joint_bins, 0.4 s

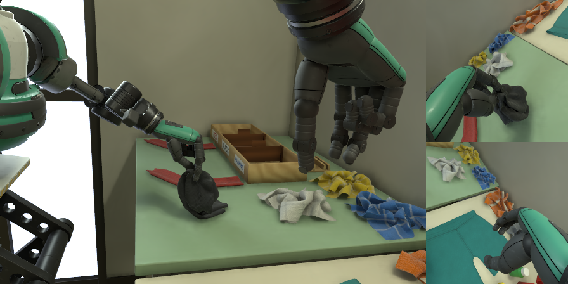R joints -4 103 23 101 112 -61 -12, 503 -380 278, -1 1 -100, 89 45 0, 49, tips 15 15 125, 23 79 126, 6 79 126, -10 40 66, -22 39 59. L joints 56 39 -71 135 9 -92 74, 433 32 104, 25 -4 -97, -96 9 -25, 0, tips 15 -58 117, 29 -52 125, 5 -40 118, -10 -43 56, -22 -42 51. Torso joints 220. Base. Camera 312 -685 377, 22 94 -26, 98 -21 4

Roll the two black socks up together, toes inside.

128 128 128 128 128 128 128 131 128 128 128 128 128 128 128 128 128 128 128 128 128 128 128 128 127 129 128 128 126 129 0 127 129 129 128 127 129 128 128 128 128 128 128 128 128 128 128 128 128 128
